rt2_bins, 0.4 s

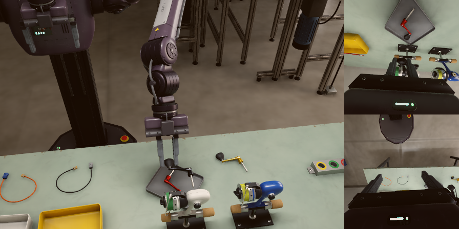R 374 44 335, 0 0 -100, 0 100 0, 110. L 692 309 142, 60 -5 -80, 7 100 0, 26. Camera 1221 213 834, -71 14 -70, 19 98 0

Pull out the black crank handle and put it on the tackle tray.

0 128 128 128 128 128 128 0 112 142 109 131 133 88 255
